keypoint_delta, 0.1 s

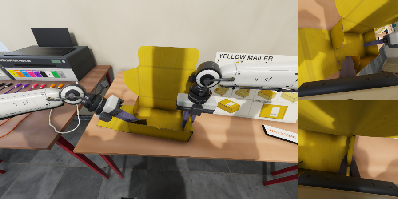R 170 400 266, 0 100 1, 98 0 -17, 9. L -51 377 263, 72 69 6, 68 -70 -20, 0. Base. Camera 415, 0 67 74, 100 0 0

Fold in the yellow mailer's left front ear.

R500503500503500497495500499 L512500485503497499497503501 B500500500
